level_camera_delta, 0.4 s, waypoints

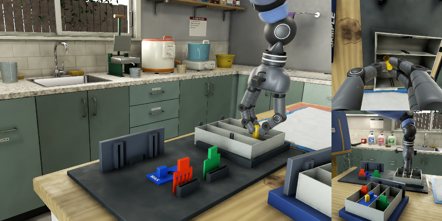R 269 238 772, -7 99 10, -66 -12 74, 3, tips 0 -11 175, 15 13 177, -15 15 178. Camera 333, 0 25 97, 100 -2 0

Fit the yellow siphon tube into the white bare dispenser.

R500511500500500500497t500517491i500487494m500485494
